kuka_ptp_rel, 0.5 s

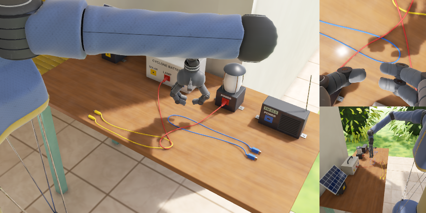R joints 87 53 -112 107 -63 -11 25, 697 -347 96, 7 3 -100, -45 89 0, 23, tips 0 -23 158, 15 22 160, -15 22 160. Torso joints 852. Base. Camera -352 -986 1068, 62 47 -63, 61 -79 2

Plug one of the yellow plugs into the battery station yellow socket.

PTP_REL {A1 -0.93, A2 -5.96, A3 -1.16, A4 8.85, A5 -0.97, A6 -4.34, A7 -3.73}
GRIP(23.2)
SET_torso({t1 2.3})
SET_base({forward 0.0, left 0.0, turn_left -0.05})
